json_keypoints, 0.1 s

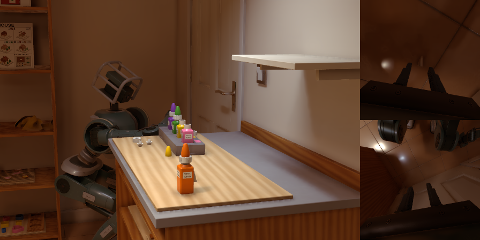R 358 24 665, 0 2 -100, -37 93 2, 33. L 92 376 64, 1 1 -100, 70 71 1, 42. Base. Camera 1186 -2393 1320, -31 93 -18, 95 31 0
{"right": {"points": [358.1, 22.7, 785.0, 367.5, -0.3, 664.6, 347.7, 49.2, 665.4]}, "left": {"points": [91.4, 375.0, 184.1, 114.2, 397.9, 64.4, 70.5, 353.9, 63.7]}, "base": [0.0, 0.0, 0.000]}

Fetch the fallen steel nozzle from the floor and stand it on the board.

{"right": {"points": [358.0, 22.6, 784.1, 367.5, -0.3, 663.7, 347.7, 49.2, 664.5]}, "left": {"points": [91.3, 375.0, 181.1, 112.1, 395.8, 61.4, 72.7, 356.0, 60.8]}, "base": [-0.1, 0.0, 0.000]}
